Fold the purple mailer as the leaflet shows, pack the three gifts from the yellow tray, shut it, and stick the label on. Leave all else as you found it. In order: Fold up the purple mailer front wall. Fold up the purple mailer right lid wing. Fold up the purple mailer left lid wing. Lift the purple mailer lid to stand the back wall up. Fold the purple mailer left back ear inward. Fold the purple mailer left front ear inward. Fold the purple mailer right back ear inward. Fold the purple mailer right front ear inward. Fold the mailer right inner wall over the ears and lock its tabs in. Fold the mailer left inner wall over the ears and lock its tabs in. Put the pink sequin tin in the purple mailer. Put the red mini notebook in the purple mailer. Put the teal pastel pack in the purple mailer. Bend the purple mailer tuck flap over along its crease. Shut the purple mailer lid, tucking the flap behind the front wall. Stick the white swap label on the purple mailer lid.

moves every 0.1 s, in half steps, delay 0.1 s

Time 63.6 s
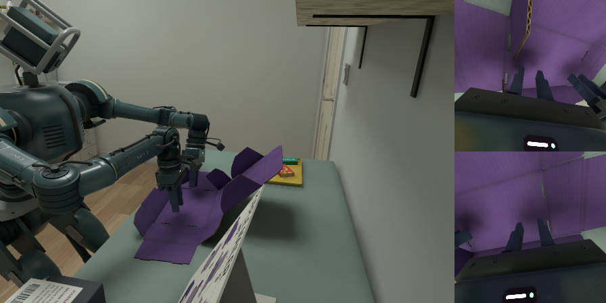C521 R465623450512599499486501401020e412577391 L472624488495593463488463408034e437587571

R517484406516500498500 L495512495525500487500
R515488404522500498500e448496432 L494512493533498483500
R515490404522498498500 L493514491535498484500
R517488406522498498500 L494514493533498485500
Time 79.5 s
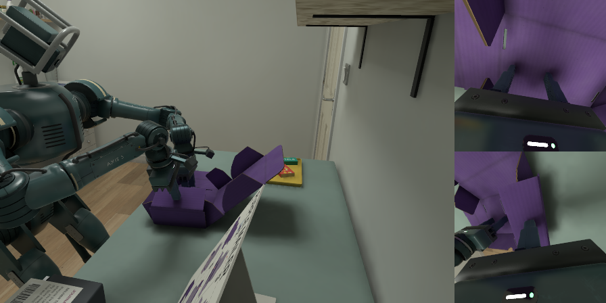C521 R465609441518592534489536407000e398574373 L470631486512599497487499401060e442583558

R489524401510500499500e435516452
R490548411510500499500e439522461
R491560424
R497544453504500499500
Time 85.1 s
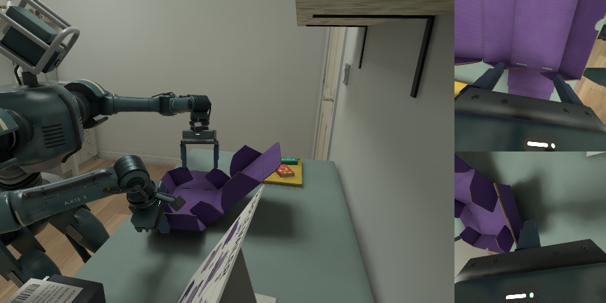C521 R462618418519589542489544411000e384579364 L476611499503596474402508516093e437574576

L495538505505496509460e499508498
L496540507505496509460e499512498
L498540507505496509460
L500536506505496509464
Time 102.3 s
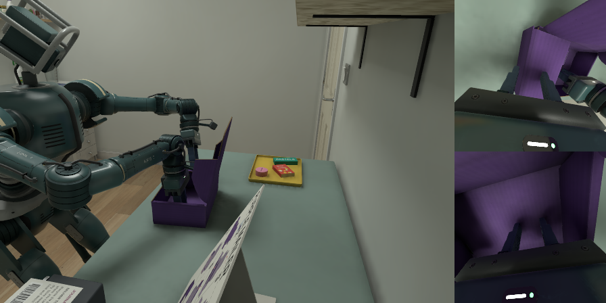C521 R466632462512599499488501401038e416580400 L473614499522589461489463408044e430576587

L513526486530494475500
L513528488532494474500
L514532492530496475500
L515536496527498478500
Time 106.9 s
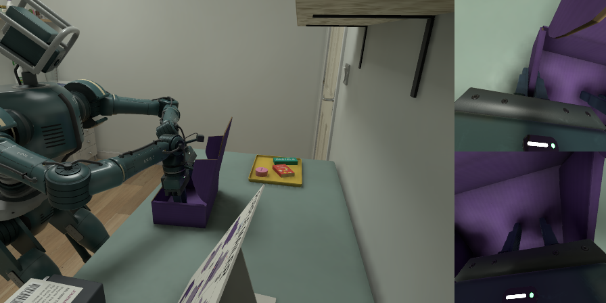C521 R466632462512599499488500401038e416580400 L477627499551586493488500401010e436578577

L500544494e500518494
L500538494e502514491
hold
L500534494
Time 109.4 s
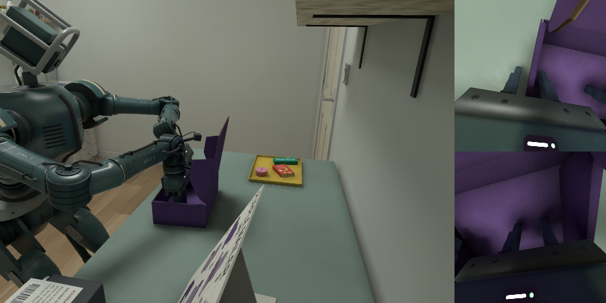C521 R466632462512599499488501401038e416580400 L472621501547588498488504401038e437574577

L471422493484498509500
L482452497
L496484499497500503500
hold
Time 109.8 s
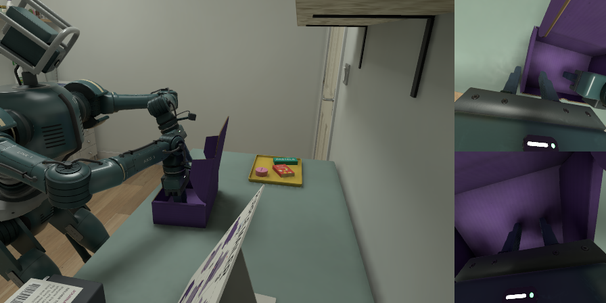C521 R466632462512599499488501401038e417579400 L466607500543590491489495401038e436569579

hold
R490490501 L490498540501496502500
R480456502 L477492581502492506500
R474424505 L468486600502488506500
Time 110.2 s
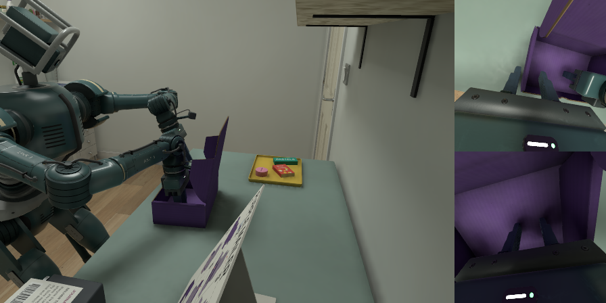C521 R465631462511599499488500401038e416578399 L465607505542590491491495401038e432569586

R474414503 L469478598502488506500
R474422495 L474472594504488507500
R474426482499500498500e491462475 L478464593504488507500
R477436461e483462463 L480456591502488508500
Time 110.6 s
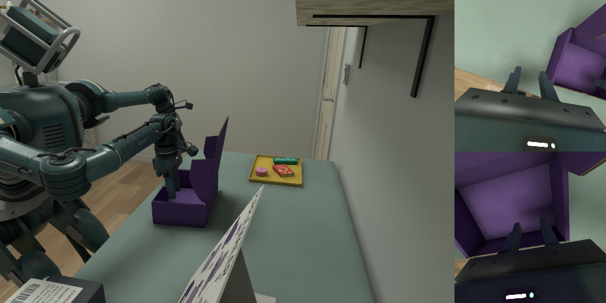C521 R459613462512599499489500401038e416570396 L459601525539592496499496400038e419566601

R480450441499500498500 L483454581502488508500
R484466428 L490470553502492506500
R486476421499500498500
R488480418499500498500
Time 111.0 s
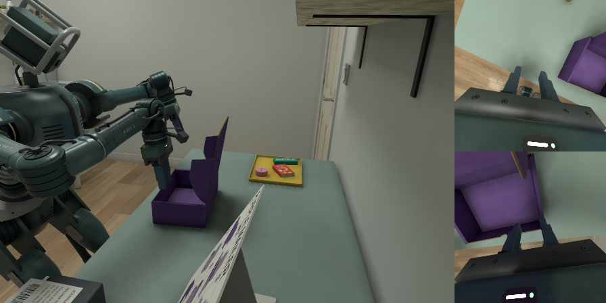C521 R455603449514599498489500401038e409566385 L456594539535594499506497400038e411564607

R488480418499500498500
R488480418499500498500
R488480418499502498500 L500500500
R488480418499502498500
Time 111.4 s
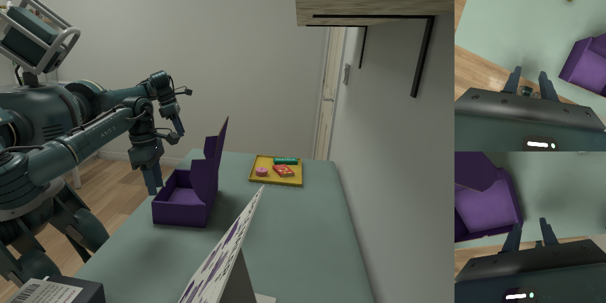C521 R453599431516599498488500401038e399565373 L456594539535594500506497400038e411564607

R487480425499500498500
R491488453
R497496482
hold
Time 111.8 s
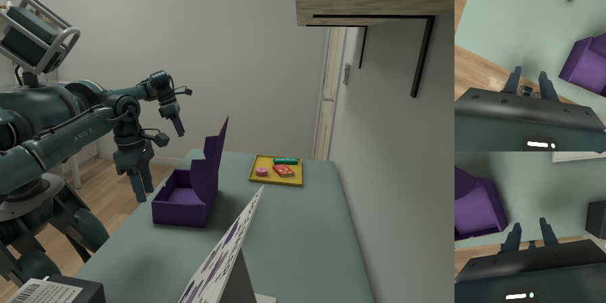C521 R451596419517598498488500401038e392565367 L456594539535594500506497400038e411564607

hold
hold
hold
R498500501 L498500501
hold
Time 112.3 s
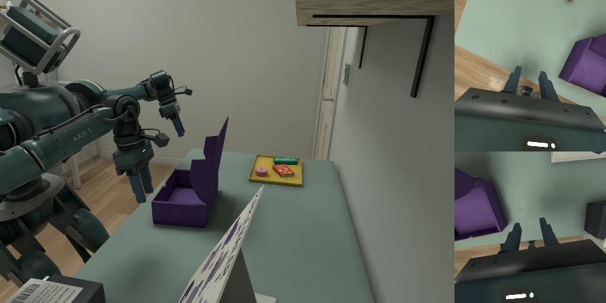C521 R451596419517599498488500401038e392565368 L456594539535594500506497400038e411564607

L498498501
hold
hold
hold
R500496500e498490499 L500498500e499490498
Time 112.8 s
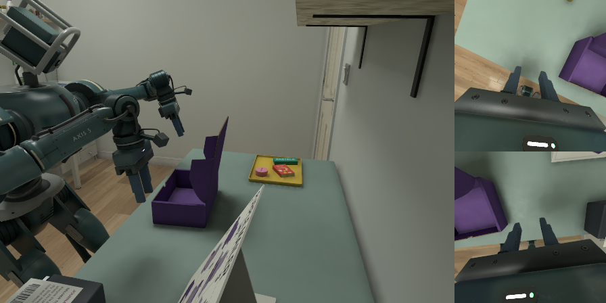C521 R451596419517599498488500401038e392565368 L456593539535594500506497400038e411564607

R500484500e498478499 L500486500e499478498
R500468500e500466500 L500468500e502468499
R500454500e500458500 L500454500e503458497
R500448500e501450502 L500448500e503450497
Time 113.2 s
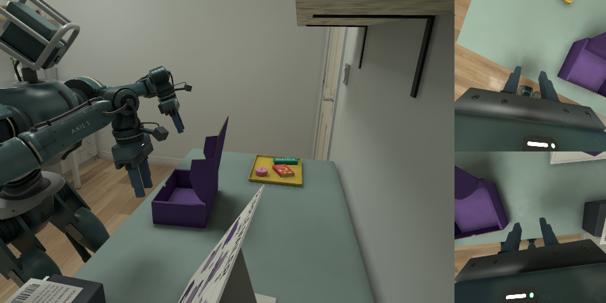C521 R451589419517599498488500401038e392558367 L456587539535594500506497400038e411558607

R500450500e500452500 L500450500e502450499
R500458500e500454500 L500458500e500454500
R500474500e498466499 L500474500e498464501
hold
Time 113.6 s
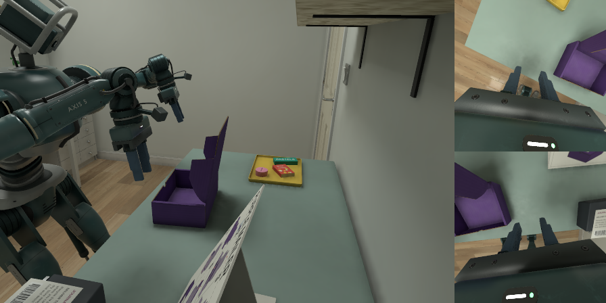C521 R451580419517598498488500401038e392549367 L456579539535594500506497400038e411548607

R500500500 L500498500
hold
hold
hold
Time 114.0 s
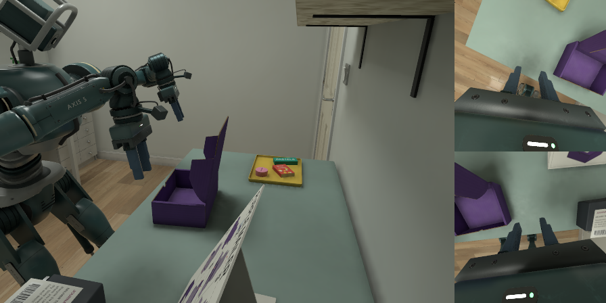C521 R451580419517599498488500401038e392549367 L456578539535594500506497400038e411548607

B501501497
B505506486
R500500500 B511514468
B517522451
B521527440
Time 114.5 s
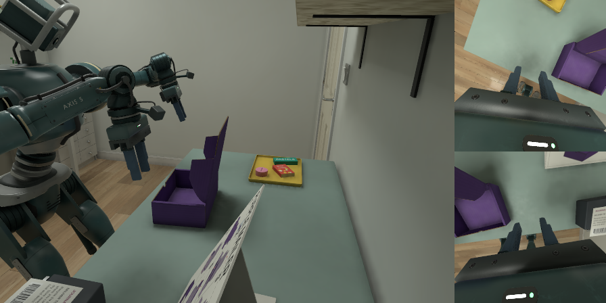C521 R450580415517598497482500402038e387549368 L462578535535594497500497400038e425548605

B522528437
B520525442
B516520454
B510513470
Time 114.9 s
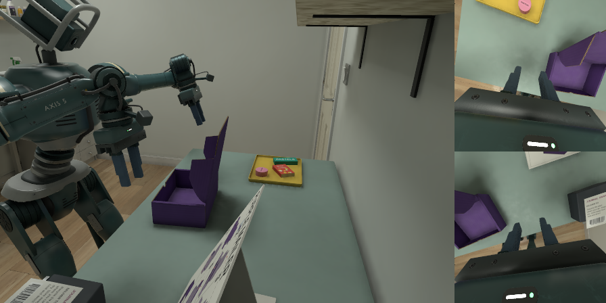C521 R447580407516599494465500406038e377549371 L480578523534594491483497402038e454548599

hold
hold
hold
hold
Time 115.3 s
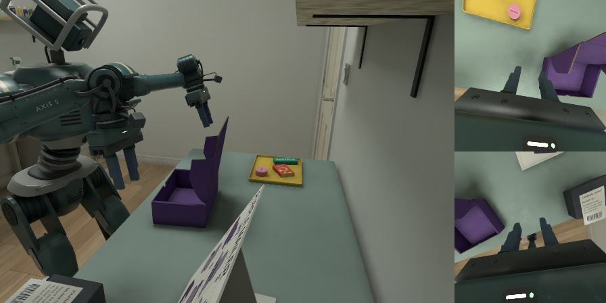C521 R446580405516599494462500407038e375549372 L483578520534594490479497402038e457548598

hold
hold
L540518503501498502500
L583538508503496503500
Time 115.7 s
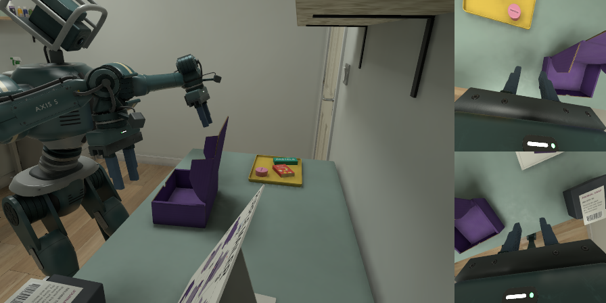C521 R446580405516599494462500407038e375549372 L483578520534594490479497402038e457548597

L605548510503494503500
L605548510503494503500
L603550513
L600552516503496503500
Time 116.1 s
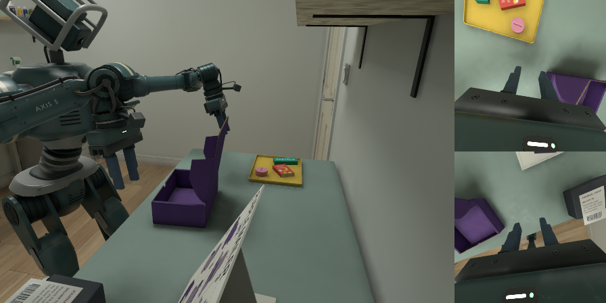C521 R446580406516599494462500407038e375549372 L504588522531595493483499401038e460552594

L600554522503494503500
L598558523501494504500
L589568523501496502500e519514470
L579578522502496501500
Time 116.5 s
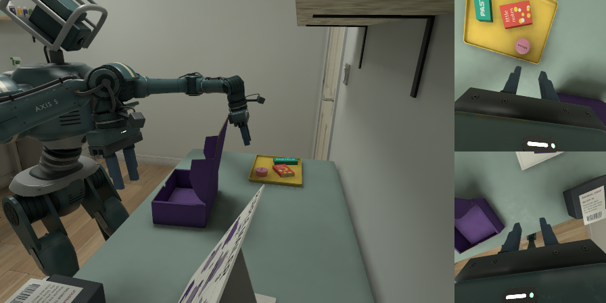C521 R446580405516599494462500407038e375549372 L525600527528596496487499401038e464555588

L559592517
L536596511
L516564506
L505524503
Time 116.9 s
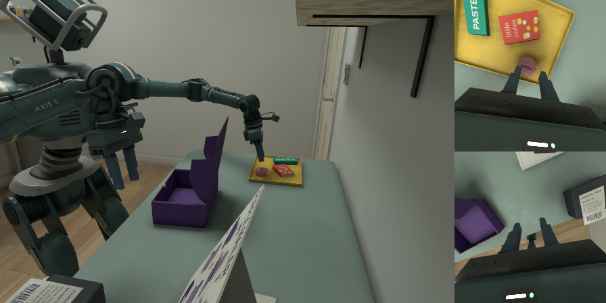C521 R446580405516599494462500407038e375549372 L535618530527596497488500401038e466561583

hold
hold
L502508501500500500533
L503516503
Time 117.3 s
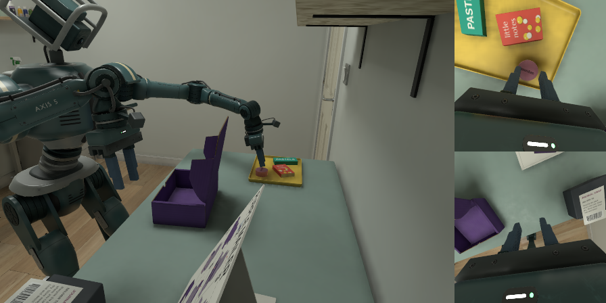C521 R446580405516599494462500407038e375549372 L536619530528596497488500401038e466561583

L501522504
L501522504
L499526502
L500528500
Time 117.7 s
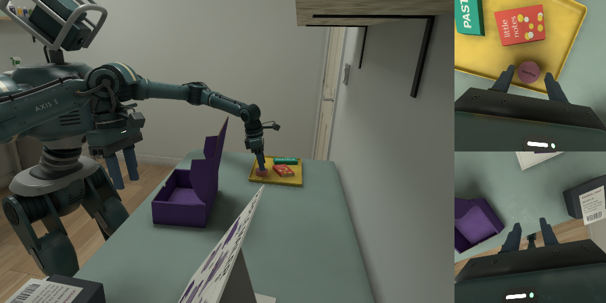C521 R446580405516599494462500407038e375549372 L536624531527596497488500401070e466563583

L500530500
L500530500
L500518500
hold
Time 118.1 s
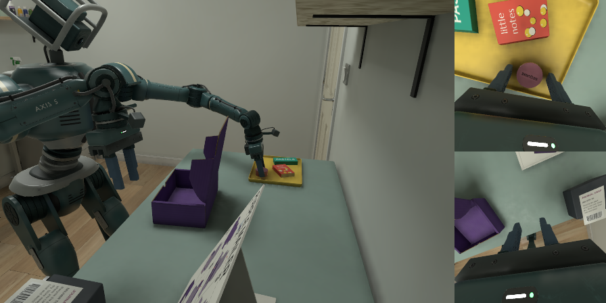C521 R446580406516599494462500407038e375549372 L536630531528596497488500401071e466565582

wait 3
L500500500500500500495
hold
hold
L500500500500500500495
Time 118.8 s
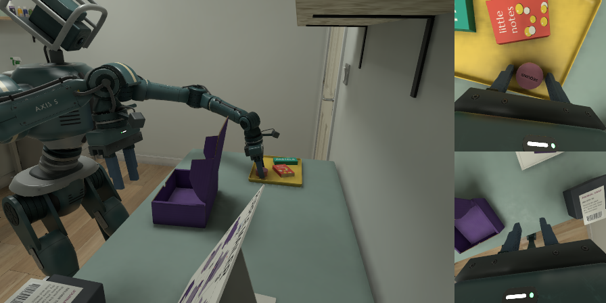C521 R446580405516599494462500407038e375549372 L536630531528596497488500401066e466565582

hold
L500500500500500500495
hold
L500500500500500500495
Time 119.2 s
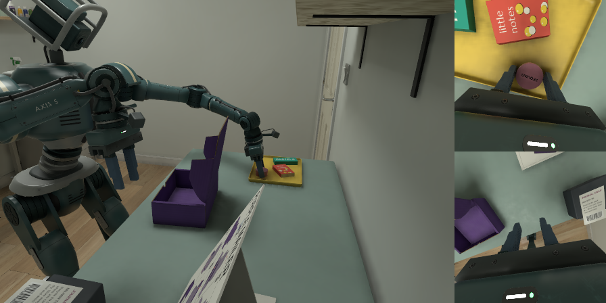C521 R446580405516599494462500407038e375549372 L536630531528596497488500401056e466565582

hold
L500500500500500500495
hold
hold
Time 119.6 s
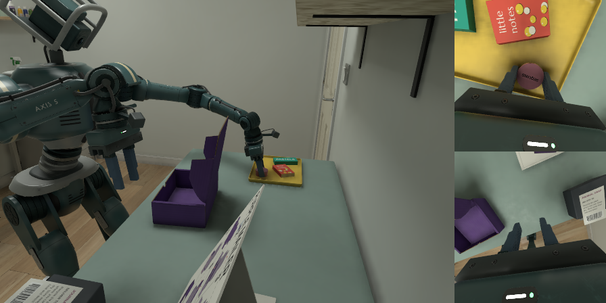C521 R446580405516599494462500407038e375549372 L536630531528596497488500401049e466565582

L500474500
L500430500500500500495e501468510
L494398500
L477392498
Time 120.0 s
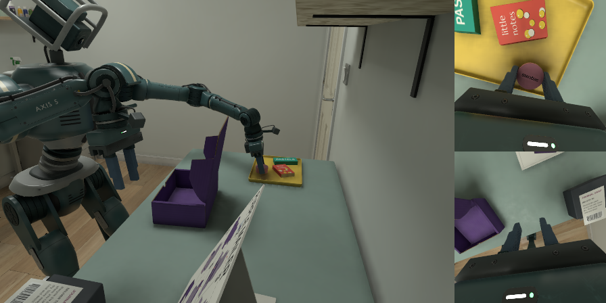C521 R446580405516599494462500407038e375549372 L536621531528596497488500401048e466560584

L451414495
L419450493
L396480492
L385496490
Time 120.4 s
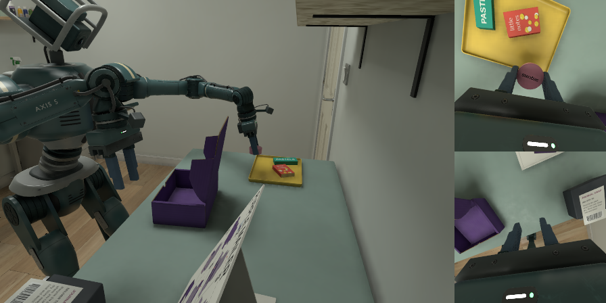C521 R446580405516599494462500407038e375549372 L523606530528596497488500401048e461556592

L385502490
L385504490
L385502489
L383504489e481490522
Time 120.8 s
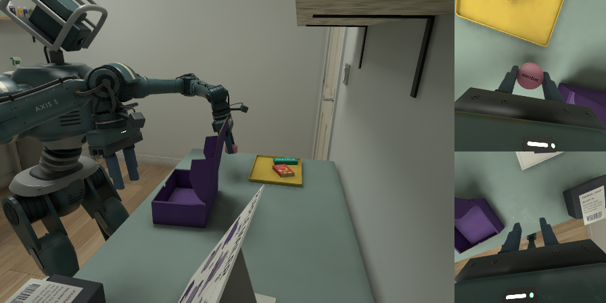C521 R446580406516599494462500407038e375549372 L499605528528596497488500401048e455556600

L385504489
L385502489
L393504474
L403504450
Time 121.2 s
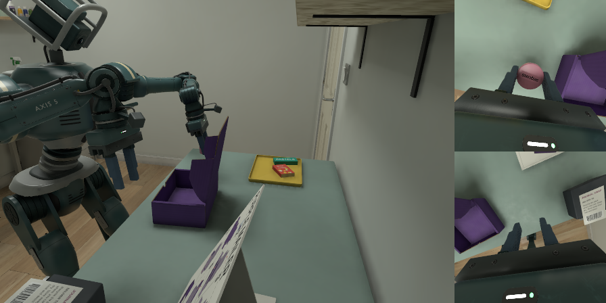C521 R446580406516599494462500407038e375549372 L475606525528596497488500401048e454555601

L429502422
L458500402e577520381
L477500388e571516366
L484502384e555514362
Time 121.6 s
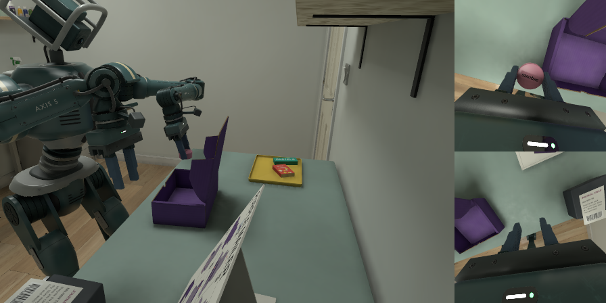C521 R446580406516599494462500407038e375549372 L462606508527596497488500401048e469559578

L486500383e539512365
L487500385e524506371
L487500385e516480377
L488502383498500499500e506474380
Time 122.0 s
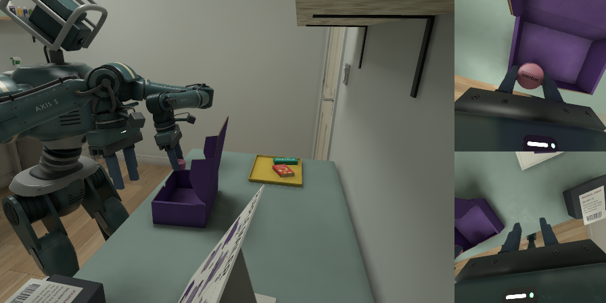C521 R446580406516599494462500407038e375548372 L459606484527596498489501401048e476559550

L495506385
L504516389
L509518414
L507512457
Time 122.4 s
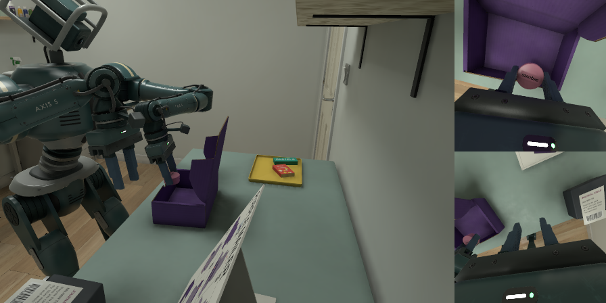C521 R446580405516599494462500407038e375549372 L459608460527596497489500401048e474559529

hold
hold
hold
hold
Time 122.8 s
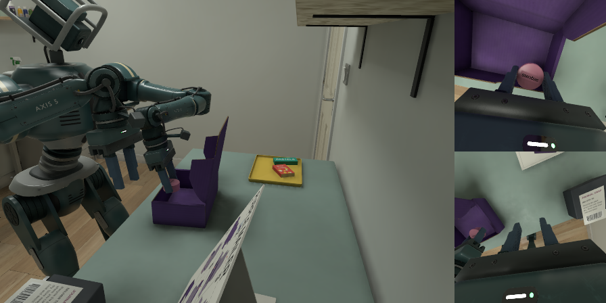C521 R446580406516599494462500407038e375549372 L460609458527596497489500401048e474559529

L504534501
L507570502500502500500
L507588502
L506582500
